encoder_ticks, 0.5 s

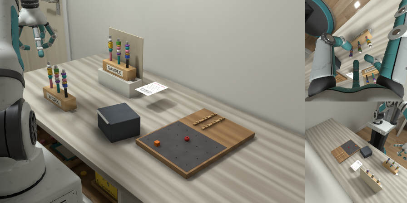R joints -57 35 68 0 76 57, 405 542 237, 0 0 -100, 100 0 0, 45, tips 0 -30 133, 112 -36 130, 18 24 133, -18 25 133, -113 -37 129. Torso joints 615. Base. Camera -111 -565 622, 64 62 -46, 71 -70 3
1395,2450,2824,2051,2914,2702,45,0,-30,133,112,-36,130,18,24,133,-18,25,133,-113,-37,129,615,0,0,2048

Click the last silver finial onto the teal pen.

done
